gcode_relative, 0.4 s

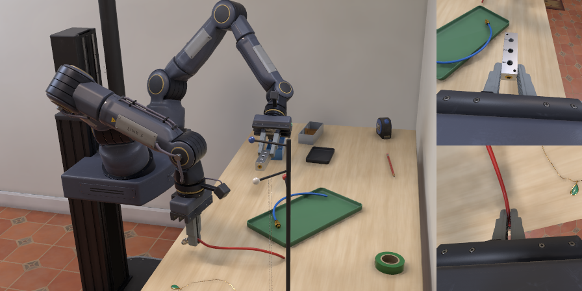R 404 -513 49, 1 0 -100, -20 -98 0, 4. L 484 -100 105, 0 -85 -53, -100 1 0, 25. Camera 818 -1571 734, -29 88 -37, 96 29 -4

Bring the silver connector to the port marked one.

T1 G91 G1 X43.4 Y49.9 Z35.4 A-5.0 B-8.9 C6.3 S0.0
T2 G91 G1 X28.2 Y32.0 Z15.9 A-0.3 B-0.1 C5.4 S0.0
